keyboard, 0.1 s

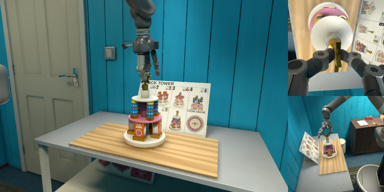R 6 77 841, 5 99 12, 35 -13 93, 1, tips 0 -12 175, 30 94 176, 0 12 177, -30 100 174. Camera 393, 0 19 98, 100 -1 0

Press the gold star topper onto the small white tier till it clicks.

> thumb 0 -1 0 middle 0 2 0
